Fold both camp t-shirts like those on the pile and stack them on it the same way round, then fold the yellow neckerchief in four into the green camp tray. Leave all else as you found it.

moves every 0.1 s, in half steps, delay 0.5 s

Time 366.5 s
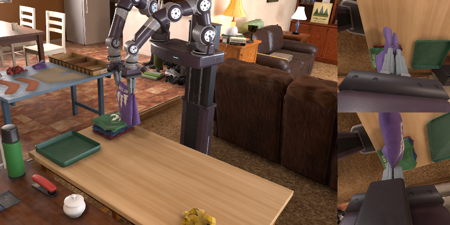C524 R434652679511599492426503433007e451537711 L456653654500600500426500433007e507551674

B500453524
B500459521
B500464519
B500470516
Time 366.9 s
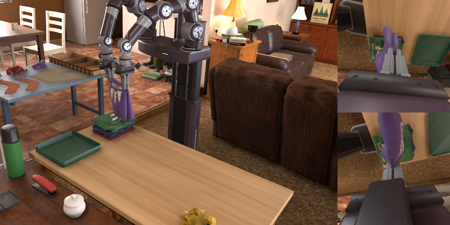C524 R421652689512599494433503426007e435537723 L446653667500600500433500426007e494551692

B500476513
B500482509
B500488506
hold
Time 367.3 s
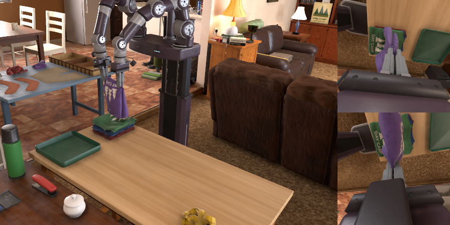C524 R411652697512599494439503421007e420537733 L438653676500600500439500421007e482551707

hold
hold
hold
hold
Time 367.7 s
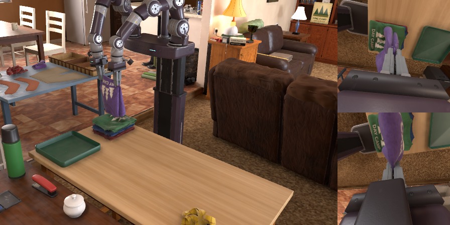C524 R407652699512599495441503419007e416537735 L434653679500600500441500419007e478551711

hold
hold
hold
hold
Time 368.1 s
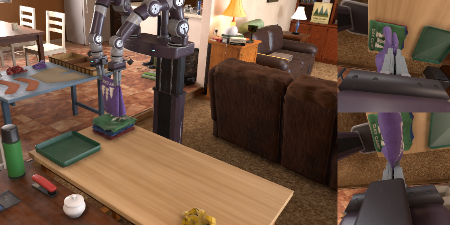C524 R407652699512599495442503419007e415537735 L435653679500600500442500419007e478551712

hold
hold
hold
R481502474494500502500 L482500476497500502500
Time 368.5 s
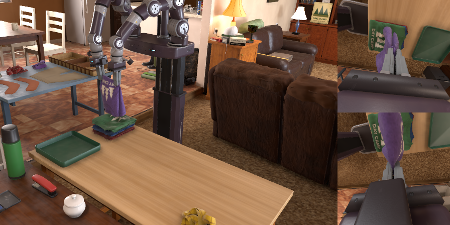C524 R407652699512599495441503419007e415537735 L434653679500600500442500419007e478551712

R459504446491500504500 L465504449494500505500
R452508436489500506500 L459508438492500506500
R455512439489502506500 L460512440490500507500
R461514447486502505500 L465514449490500507500
